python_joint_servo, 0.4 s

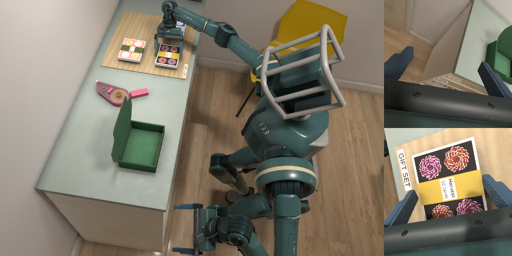R joints 76 54 -60 32 -83 108 -105, 497 -506 46, -6 50 -86, 99 -5 -10, 110. L joints -15 53 51 144 -108 87 37, 364 370 171, 78 -11 -62, 9 -95 29, 110. Torso joints 279. Camera 382 624 1103, -3 -55 -83, -99 -8 9
right.servo_j([1.332, 0.941, -1.049, 0.559, -1.448, 1.879, -1.831])
right.gripper.move(0.110)
left.servo_j([-0.270, 0.919, 0.894, 2.507, -1.886, 1.520, 0.653])
left.gripper.move(0.110)
torso.move(0.279)

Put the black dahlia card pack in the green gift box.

right.servo_j([1.240, 1.032, -1.002, 0.724, -1.383, 1.786, -1.806])
